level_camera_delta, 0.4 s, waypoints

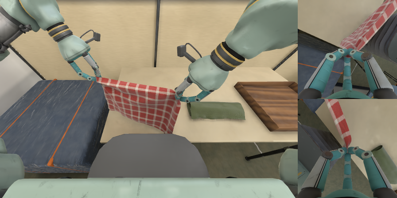R 111 257 229, -34 93 14, 88 27 38, 3, tips 0 -9 147, 8 5 147, -8 6 147. L -217 259 342, 36 93 -11, 81 -37 -47, 0, tips 0 7 147, 4 -3 148, -11 -6 147. Base. Head 0 50. Camera 528, 0 77 64, 100 0 0

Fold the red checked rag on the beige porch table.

R529556576502502499497t500513493i484491490m516489490 L529556582502502500503t500486492i484509489m517510490 B500500500 E497499
